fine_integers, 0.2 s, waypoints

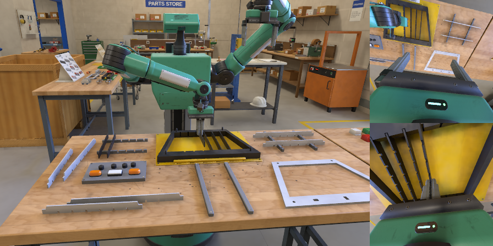R 430 63 64, 4 0 -100, 0 -100 0, 3. L 487 278 464, 0 0 -100, 0 100 0, 110. Base. Camera 1516 -128 509, -93 10 -34, 11 99 1
43038,6285,6361,31370,11,672,319,48694,27776,46406,-10,-31395,36,11000,0,0,0

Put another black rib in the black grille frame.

43061,6064,6376,31364,10,669,20,48703,27789,46401,-9,-31403,20,11000,-45,64,-6
